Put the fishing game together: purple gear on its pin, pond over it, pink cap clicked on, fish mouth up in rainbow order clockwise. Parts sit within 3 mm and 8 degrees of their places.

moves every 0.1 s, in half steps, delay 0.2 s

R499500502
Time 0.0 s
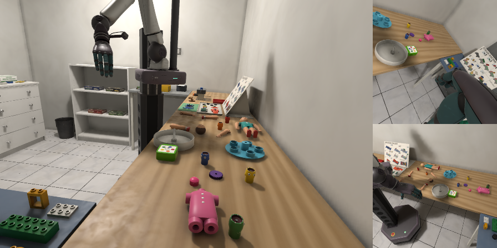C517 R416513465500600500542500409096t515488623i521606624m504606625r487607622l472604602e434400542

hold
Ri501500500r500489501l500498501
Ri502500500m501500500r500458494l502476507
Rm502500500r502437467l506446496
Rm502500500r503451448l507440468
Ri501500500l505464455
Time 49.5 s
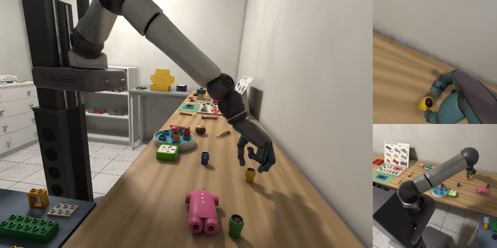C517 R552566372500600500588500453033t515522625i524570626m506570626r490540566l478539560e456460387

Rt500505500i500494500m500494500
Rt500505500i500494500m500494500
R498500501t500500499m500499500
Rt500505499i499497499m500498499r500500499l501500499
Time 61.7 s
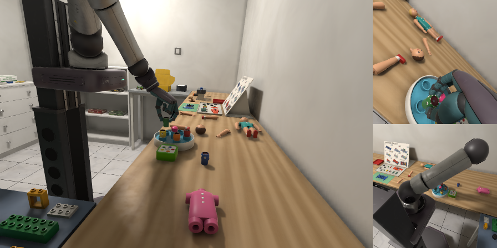C517 R483555446500600500600500504021t515527624i524563625m507563625r490542556l478541551e435441382

hold
R498498499
R498504499
R499518498
R499530498
R499538498
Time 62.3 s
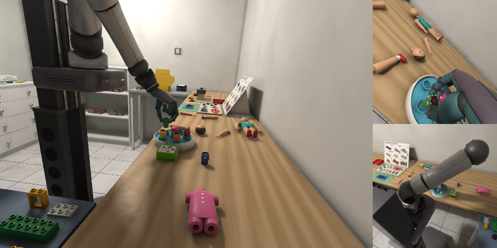C517 R482556445500600500600500504021t515527624i524563625m507563625r490542556l478541551e436443382

R498536499
R498530501
R499520502
R501510504
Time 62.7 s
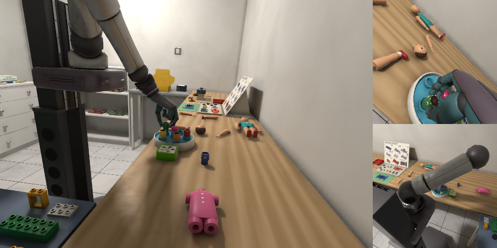C517 R483563445500600500600500504021t515527624i524563625m507563625r490542556l478541551e438450379

hold
hold
hold
hold
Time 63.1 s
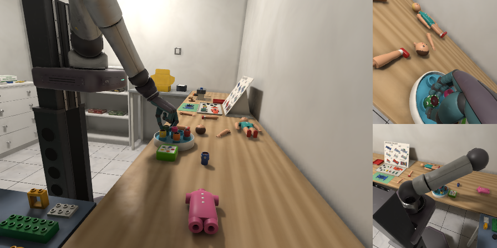C517 R483564446500600500600500504021t515527624i524563625m507563625r490542556l478541551e440452379

hold
hold
R498500499
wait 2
Rt501506499i500497499m500497499
R498496501t500501500i500500501m500499500e495500494
R498480501t500498500i500502500m500502500e489480501
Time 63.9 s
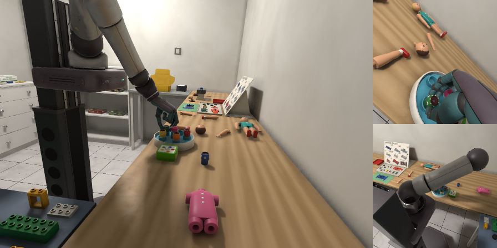C517 R483564446500600500600500504021t515527624i524563625m507563625r490542556l478541551e439452379

R498458499t500496500i500504500m500504500e480450513
R504428493500502500500t500490499i500512499m500512499r500499502l500499502e464406531
R514412481t500491500i500512500m500512500r500497503l500499504e445378546
R535430452500504500500t500495500i500508500m500507500r500499506l500499503e442394541
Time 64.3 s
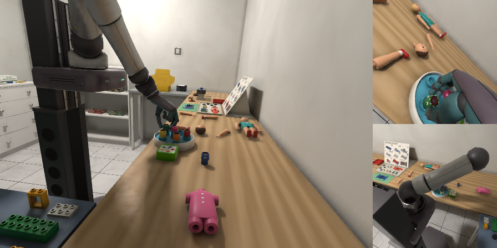C517 R483560445500600500600500504029t515523625i524567626m507567625r490542556l478541551e437445381

R555464425500504500500i500502500r500500504l501499505e453434526
R572498402500506500500t500501500r500499503
R577518393500506500500r500500502l501500504
R579528394500506500500r500500502l500500502
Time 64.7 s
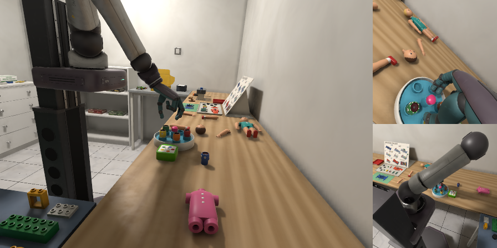C517 R491550435500600500600500502045t515516624i524576625m507576625r490540562l479539557e428431386

R579530394500506500500r500500502
R579532394501506498500r500500502
R577530393501506498500
R576530397501506498500
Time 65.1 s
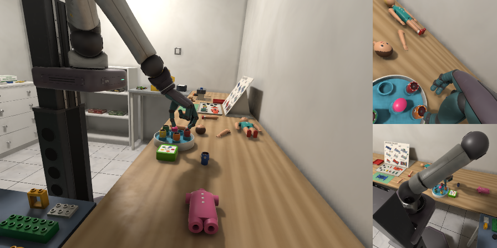C517 R505555416499600500600501498044t515517624i524576625m507576625r490540565l478539559e431434385

R570528404498506499500
R559522419
R545516438
R527508464
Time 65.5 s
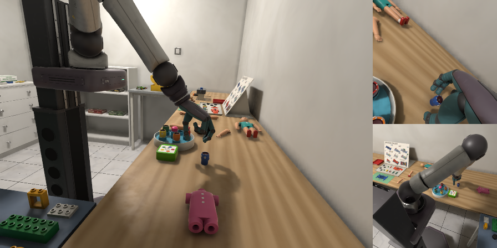C517 R517561400500600500600501495044t515517624i524576625m507576625r490540566l478539559e438438386

hold
R501500496
hold
hold
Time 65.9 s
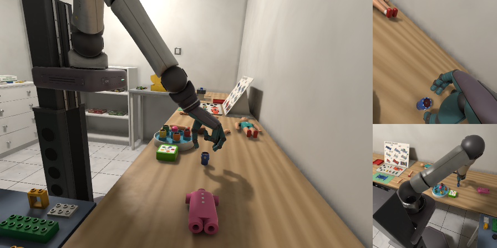C517 R521562395500600500600500495044t515517624i524576625m507576625r490540566l478539559e441439386

R499518502500502500500t500503500i500499500m499499500
R499534504t501507499i499497499m499497499r500501499l501500499
R499546504t500502500i500499500m500499500r500501500l501500500e501554469
R499542502t500505500i500497500m500497500r500500499l500500499e498552470
R500528500t499500500i500501500m500500501r500500501l500500501e497536480
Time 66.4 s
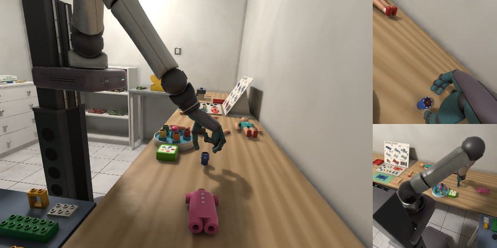C517 R521566395500600500600500494038t515522624i524574625m506574625r490540565l479539559e441444384

Rt500505499i500498500m500497500r500500499l500500499e500518492
Rt500497500i500500501m500500501r500500501l500500501
Ri500499500m501500500
Rm500501500
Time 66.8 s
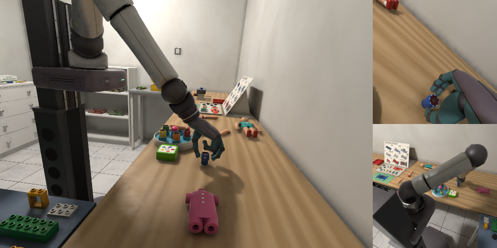C517 R521570395500600500600500494034t515524624i524573625m506573625r490540565l479539559e441448381

hold
Rt500504500i500496500m500495500
hold
Rt500504500i500496500m500495500
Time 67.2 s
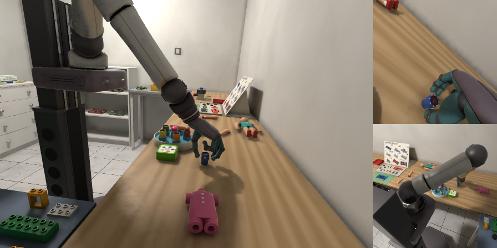C517 R521570395500600500600500494033t515522624i524571625m507571626r490540566l478539560e441448381

Rt500503500i500496500m500494500
Rt500503500i500496500m500495500
Rt500503500i500496500m500494500
Rt500499500i500496500m500499499
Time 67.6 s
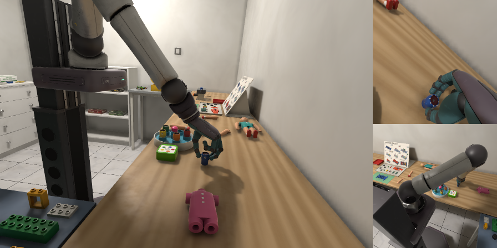C517 R521570395500600500600500494025t515526624i524566625m507565626r490540566l478539560e441448381

Ri500496500m500500499
R498500501t500502500i499500500m500498499
Rt501508498i500500499m500495499r500500499l501500499
Rt501509498i500499499r500500497l501500497
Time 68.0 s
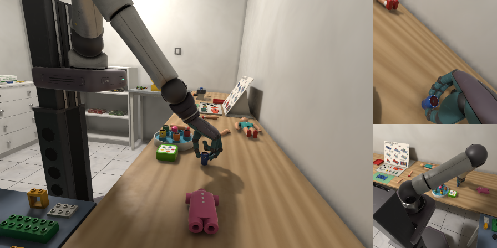C517 R521570395500600500600500494024t515525624i523564625m507563625r490540566l478539560e441448381

Ri500497499
R496488505t500508499m499495499r500500497l501500497
R495468511m499495498r500500497
R486448533r500500497l500500498
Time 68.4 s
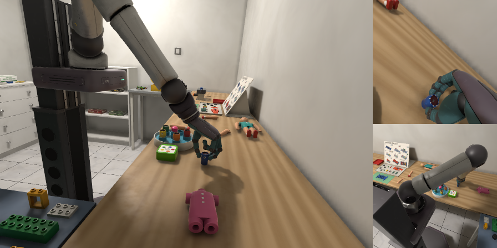C517 R521569395500600500600500494022t516526624i524564625m506563626r490540562l479539556e441448381

R473436563m500495498r500500497l500500498
R458436592t500509498r500500497l500500498
R451442611l500501498
R446448622t500510497i499496499m500494498r500501498l500501498
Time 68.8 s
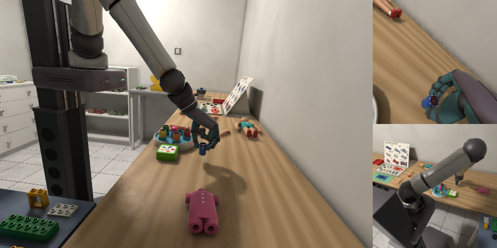C517 R516559406500600500600500494022t516526624i524564625m506563625r490540559l479539554e438439385

R444452625t500511497
R444456627l500501499e500464527
R444458627r499501499l500501499
R444472625
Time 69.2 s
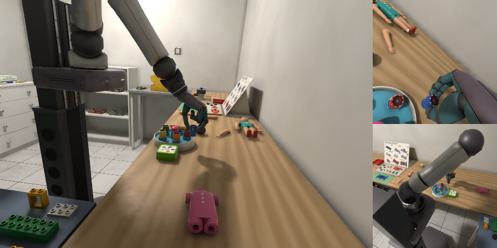C517 R507551427500600500600500494022t516527624i523564625m506563625r490541557l478541552e437431390

R446492622
R454518599m499493497r500502499l500501499
R471542564e556562487
R485544531e542564479
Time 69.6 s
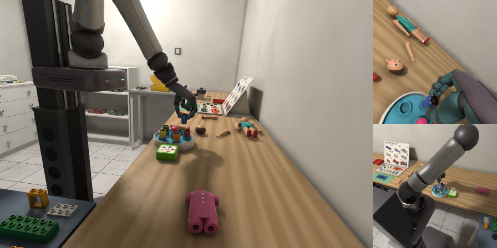C517 R500550445500600500600500494022t516527624i523564625m506563625r490542556l478542551e443431395

R493532508e522544481
Re509516492
hold
hold
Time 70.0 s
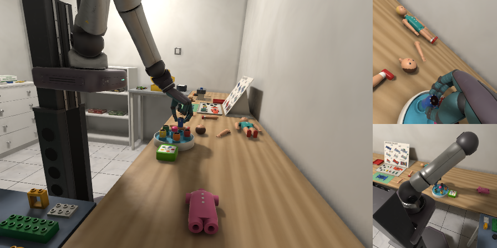C517 R498556449500600500600500494021t516527624i523564625m506562625r490543556l478542551e448439392

hold
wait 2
R498510499498500499500
R498524499497500497500t499510497
R498536499
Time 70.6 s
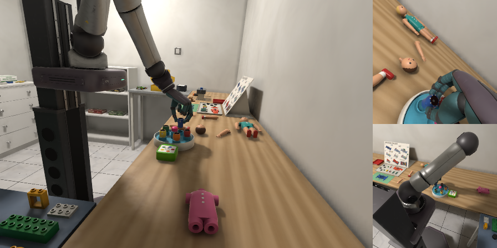C517 R498557449500600499600500494021t515527624i523564625m506562625r490543556l478542551e449439392

R498538499496500499500
R498532499
R498526501
hold
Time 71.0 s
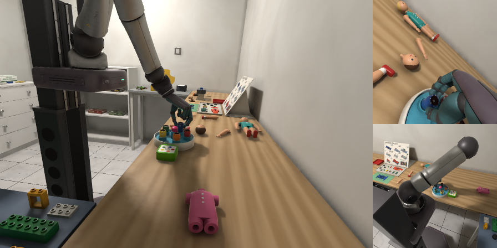C517 R498562448500600498600499494021t515527624i523564625m506562625r490543556l478542551e453446391

hold
hold
R498500499
hold
hold
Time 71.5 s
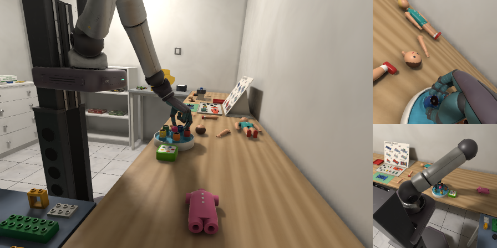C517 R498564449500600497600499494021t515527624i523564625m506562625r490543556l478542551e454448391

R498498499t500505499i500498500m500496499
R498494499t500501500i500499500m500499500
R498478499t500498500i500502500m500502500
R498460499t500496500i500505500m500504500e477460506
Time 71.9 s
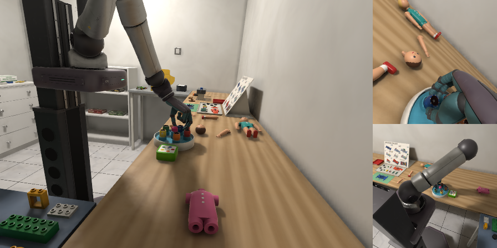C517 R498564449500600497600499494022t515526624i524564625m506563625r490543556l478542551e454448391

R499428502t500490500i500512500m500514500r500499502l500499501e461426518
R499404510t500489500i500513500m500515500r500497503l501497503
R502388530t500493500r500499505l500499504
R503390555r500499504l500500505
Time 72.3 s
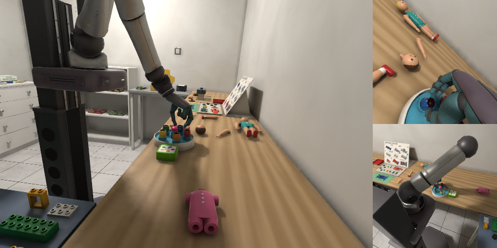C517 R498556449501600497600499494039t514519624i524573625m506572626r490542557l478541551e449437394

R506410585l501499505e488416584
R508434602r500500502l501500503e515450577
R507458596m501500500r500500502
R506472579r500500502l500500501
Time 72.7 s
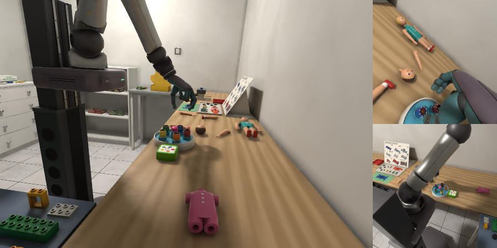C517 R499539458501600497600499494050t514514624i524579625m506580625r490541562l478540557e445421407

R503484547r500500502
R500492523r500500502
Rr500500502l501499501
hold
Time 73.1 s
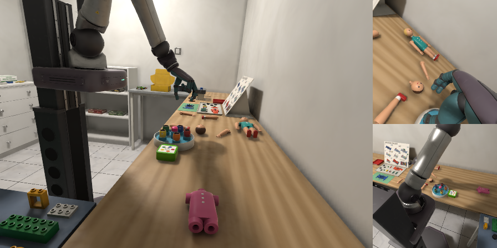C517 R501535471500600497600499494050t514514624i524579625m507580625r490541564l478540559e449419414

hold
hold
hold
R499498498
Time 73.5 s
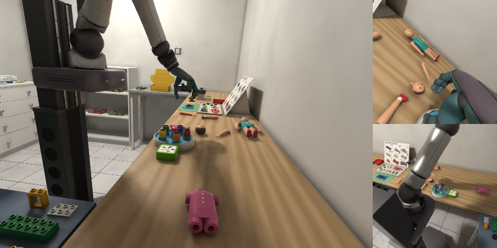C517 R500535471500600497600499494050t514514624i524579625m507580625r490540566l479539560e449419414

hold
hold
hold
hold
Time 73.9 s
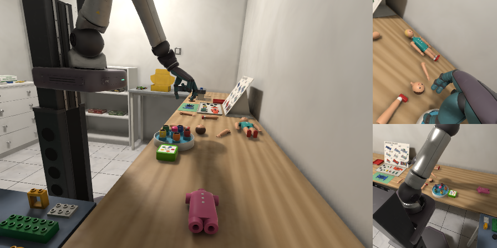C517 R501535471500600497600499494050t514514624i524579625m507580625r490540566l479539560e449419414

done
